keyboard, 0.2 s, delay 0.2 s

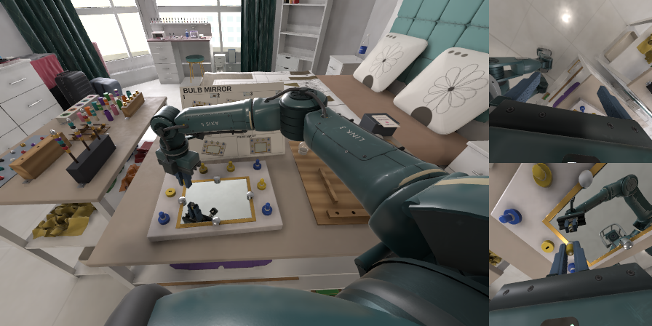R -183 428 385, -2 100 0, 92 2 -39, 13. L -413 241 28, 0 100 1, -50 -1 86, 110. Base. Head -26 42. Camera 1327, 0 67 74, 100 0 0

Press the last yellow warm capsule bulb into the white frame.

R> a18 f6 w1 x13
